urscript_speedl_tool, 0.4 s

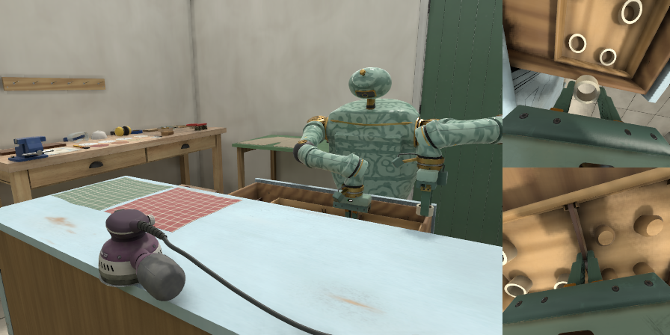R 321 455 1040, 1 100 0, -83 0 55, 7. L 496 343 917, 1 100 -1, 56 0 83, 42. Base. Camera 486, -1 22 97, 100 2 0

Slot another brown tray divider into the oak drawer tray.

speedl(in_tool([0.001, 0.000, -0.022, 0.00, 0.00, 0.00]), a=5) # right
rq_move(214) # right
speedl(in_tool([0.000, 0.000, 0.000, 0.00, 0.00, 0.00]), a=5) # left
rq_move(182) # left
set_base([0.000, 0.000, 0.000])
